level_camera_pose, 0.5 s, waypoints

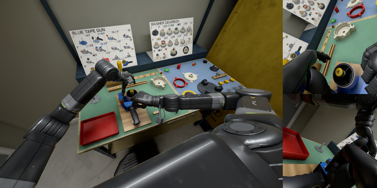R -45 484 305, -51 84 19, -79 -54 30, 0, tips 21 44 80, 17 48 125, 6 44 74, -10 40 66, -22 38 59. L -80 445 409, 0 100 -1, -48 0 -88, 96, tips 15 12 123, 23 -106 124, 6 -106 125, -10 -41 66, -22 -39 60. Base. Head -22 51. Camera 581, 0 78 63, 100 0 0
R489621326449584519421446530000t500500500i500500500m500500500r500500500l500500500 L480611352500600499452500412096t500500500i500500500m500500500r500500500l500500500 B500500500 E500500

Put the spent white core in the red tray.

Rt501501500l500500501 L484618354500600500452500412096i499500500
